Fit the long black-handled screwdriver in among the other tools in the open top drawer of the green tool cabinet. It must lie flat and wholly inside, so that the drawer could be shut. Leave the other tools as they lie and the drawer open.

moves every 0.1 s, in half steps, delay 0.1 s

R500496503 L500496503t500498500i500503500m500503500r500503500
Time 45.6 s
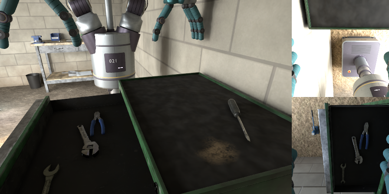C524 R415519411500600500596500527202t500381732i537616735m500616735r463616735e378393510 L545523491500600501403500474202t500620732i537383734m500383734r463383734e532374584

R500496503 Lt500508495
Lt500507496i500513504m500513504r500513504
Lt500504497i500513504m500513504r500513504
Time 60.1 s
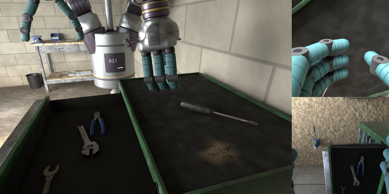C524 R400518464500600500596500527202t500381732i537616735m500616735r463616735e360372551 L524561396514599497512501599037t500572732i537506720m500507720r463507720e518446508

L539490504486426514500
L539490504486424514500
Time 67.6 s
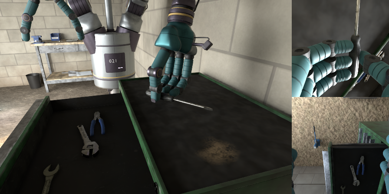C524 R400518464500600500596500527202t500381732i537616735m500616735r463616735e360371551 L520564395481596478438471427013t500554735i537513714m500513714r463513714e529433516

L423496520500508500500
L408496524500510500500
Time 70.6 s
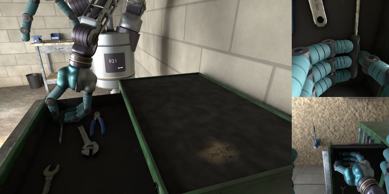C524 R400518464500600500596500527202t500381732i537616735m500616735r463616735e360372551 L423600416471595489411468466013t500553735i537513713m500512713r463512713e488446503

Lt500519500
Lt500519499i500496503m500495503r500496503
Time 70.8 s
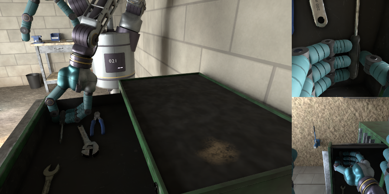C524 R400518464500600500596500527202t500381732i537616735m500616735r463616735e360372551 L423601416471595489411469466030t500565735i537507718m500507718r463506717e488447503

Lt500512499i500499501
Lt500501499i500501500m500499501r500500501
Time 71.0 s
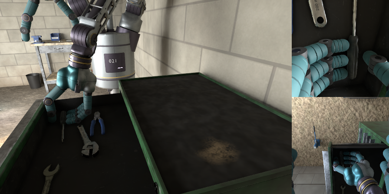C524 R400518464500600500596500527202t500381732i537616735m500616735r463616735e360372551 L422601416472595489411470466040t500574735i537506718m500505718r463505718e487447503

Lt500493500i500502500m500500502r500501501
Lt500487499i500503499m500501501
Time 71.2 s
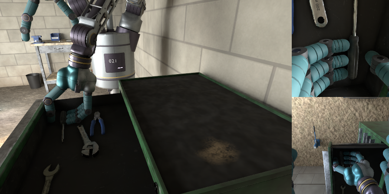C524 R400518464500600500596500527202t500381732i537616735m500616735r463616735e360372551 L423601416472595489411470465040t500575734i537507718m500506718r463506718e487447503

Lt500492500i500503499m500501501r500501500
Lt500498500
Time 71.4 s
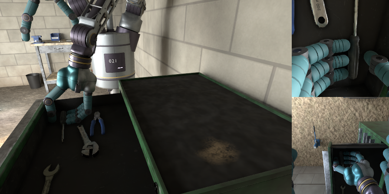C524 R400518464500600500596500527202t500381732i537616735m500616735r463616735e360372551 L423601416472596490411470465034t500570734i537508718m500507718r463507718e487447503

hold
hold
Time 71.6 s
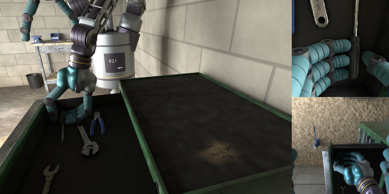C524 R400518464500600500596500527202t500381732i537616735m500616735r463616735e360372551 L423601416472596490411470465030t500566734i537509717m500508718r463508717e487447503

L504486505t500504500i500498500m500497500r500498500
L507470505t500505501m500496500r500497500
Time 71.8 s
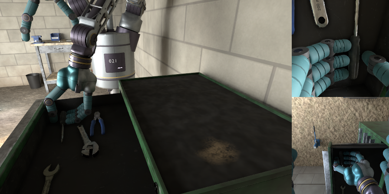C524 R400518464500600500596500527202t500381732i537616735m500616735r463616735e360372551 L423601416472596490411470465030t500567734i537510717m500508718r463508717e487447503

L505448503t500503500i500498501m500498500r500498500
L503428503t500498499i500498502m500500501r500500501
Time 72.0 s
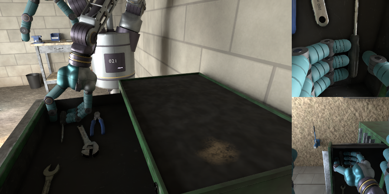C524 R400518464500600500596500527202t500381732i537616735m500616735r463616735e360372551 L424598417472596489411470465036t500570734i537508717m500506718r463506717e487442504

L501412504t500496498i500499502m500501502r500501502
L503404503t500496498i500499502
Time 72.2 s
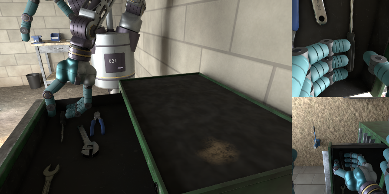C524 R400518464500600500596500527202t500381732i537616735m500616735r463616735e360372551 L423589417472595489411470465035t500569734i537507718m500505718r463506718e488435507

L501406502e507460518
L501416502t500499499r500500501e507468515
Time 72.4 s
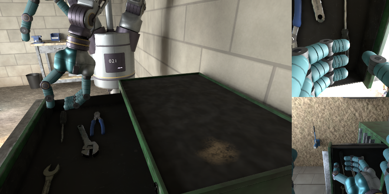C524 R400518464500600500596500527202t500381732i537616735m500616735r463616735e360372551 L424582417472595488411470465032t500566733i537507719m500506719r463506719e488432508

L503436503e503480510
L503454503e501490504
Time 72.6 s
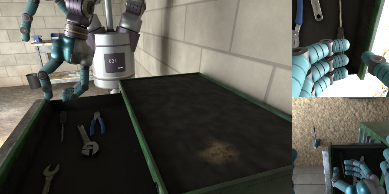C524 R400518464500600500596500527202t500381732i537616735m500616735r463616735e360372551 L424571417473595489411470465031t500566732i537506720m500506720r463506720e489425511

L503476503e502502499
Le499508496
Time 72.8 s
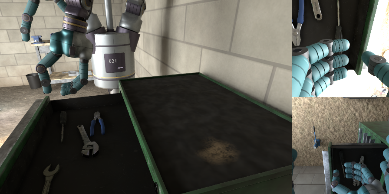C524 R400518464500600500596500527202t500381732i537616735m500616735r463616735e360372551 L424568417473596489411470465031t500565732i537506720m500506720r463506720e489424512

hold
L501498502500500500500
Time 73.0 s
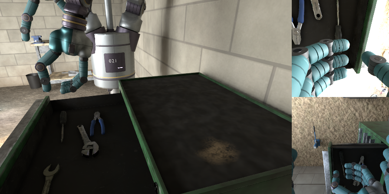C524 R400518464500600500596500527202t500381732i537616735m500616735r463616735e360371551 L424567417473596489411471465031t500565732i537506720m500506720r463506720e489424512

hold
hold
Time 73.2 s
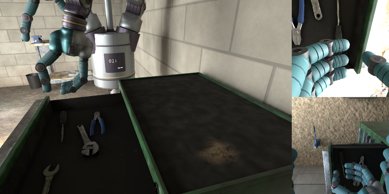C524 R400518464500600500596500527202t500381732i537616735m500616735r463616735e360371551 L424567417473596490411471465031t500565732i537506720m500506720r463506720e489424512

hold
hold
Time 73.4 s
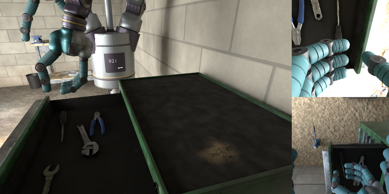C524 R400518464500600500596500527202t500381732i537616735m500616735r463616735e360371551 L424567417473596490411471465031t500565732i537506720m500506720r463506720e489424512

hold
hold
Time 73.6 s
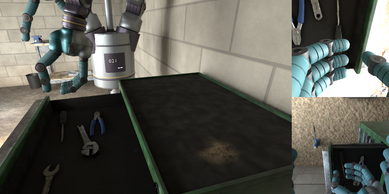C524 R400518464500600500596500527202t500381732i537616735m500616735r463616735e360371551 L424567417473596490411471465031t500565732i537506720m500506720r463506720e489424512

hold
hold
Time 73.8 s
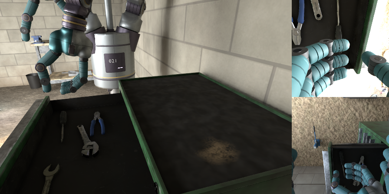C524 R400518464500600500596500527202t500381732i537616735m500616735r463616735e360371551 L424567417473596490411471465031t500565732i537506720m500506720r463506720e489424512

done
